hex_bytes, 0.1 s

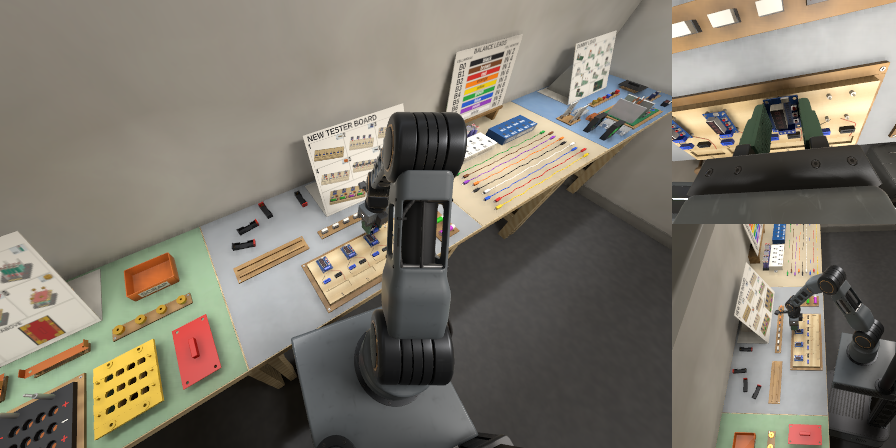R 121 678 511, -1 100 0, 86 1 52, 36. Base. Head -19 53. Camera 746, 0 80 61, 100 0 0

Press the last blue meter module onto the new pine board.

7AB8E1811800800800B96800800800800800
